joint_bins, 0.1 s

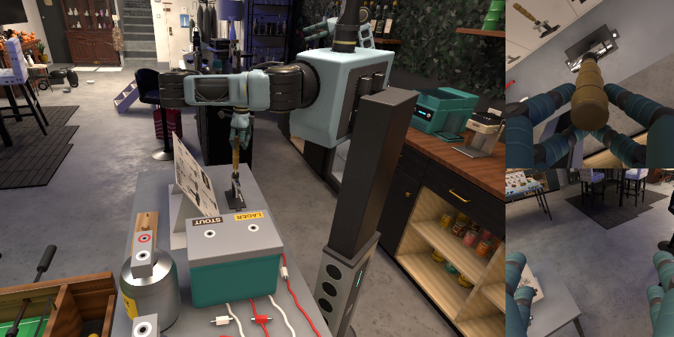R joints 11 58 49 118 96 -88 85, 434 -399 638, 82 44 -35, 45 -89 -7, 112, tips 19 -66 131, 19 66 131, -19 66 131, -19 -66 131. L joints 84 34 -98 117 80 -82 -160, 371 69 266, 0 0 -100, 43 -90 0, 22, tips 19 19 130, 19 -19 131, -19 -6 127, -19 6 127. Torso joints 927. Base. Camera -353 790 735, 59 -65 -49, -72 -69 4

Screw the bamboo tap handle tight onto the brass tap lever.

129 129 127 127 129 128 128 255 128 128 128 128 128 128 128 128 128 128 128 128 129 125 129 125 130 128 163 59 128 130 128 128 126 128 128 126 128 128 130 128 126 128 128 128
